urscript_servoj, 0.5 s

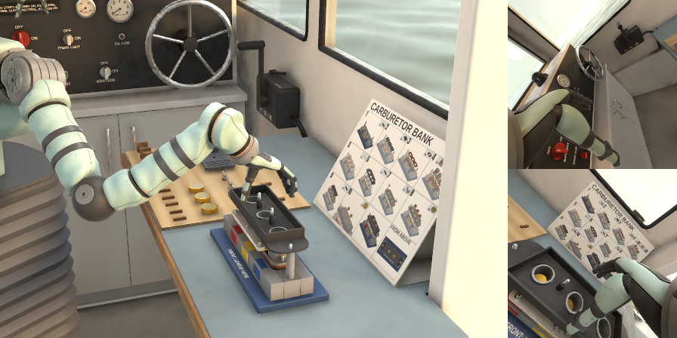R joints -13 47 62 97 86 -104 26, 239 -693 164, 6 3 -100, 85 -53 4, 81, tips 13 -12 103, 18 90 104, 4 91 105. L joints 59 98 -27 112 119 -94 64, 440 369 383, 0 0 -100, -100 0 0, 81, tips 13 10 103, 18 -89 104, 3 -89 105. Torso joints 314. Base. Camera -817 -1516 786, 72 58 -39, 63 -78 0
servoj([-0.2268, 0.8144, 1.0818, 1.6859, 1.5017, -1.8239, 0.4545]) # right
rq_move(0) # right
set_thumb([0.013, -0.012, 0.103]) # right
set_index([0.018, 0.090, 0.104]) # right
set_middle([0.004, 0.091, 0.105]) # right
servoj([1.0332, 1.7184, -0.4790, 1.9599, 2.0693, -1.6419, 1.1160]) # left
rq_move(0) # left
set_thumb([0.013, 0.010, 0.103]) # left
set_index([0.018, -0.089, 0.104]) # left
set_middle([0.003, -0.089, 0.105]) # left
set_torso([0.314])
set_base([0.000, 0.000, 0.0000])

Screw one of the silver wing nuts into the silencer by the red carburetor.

servoj([-0.2301, 0.8266, 1.0655, 1.7190, 1.5115, -1.8378, 0.5065]) # right
rq_move(26) # right
set_thumb([0.013, -0.002, 0.104]) # right
set_index([0.018, 0.076, 0.105]) # right
set_middle([0.004, 0.081, 0.105]) # right
set_base([0.000, 0.000, 0.0005])
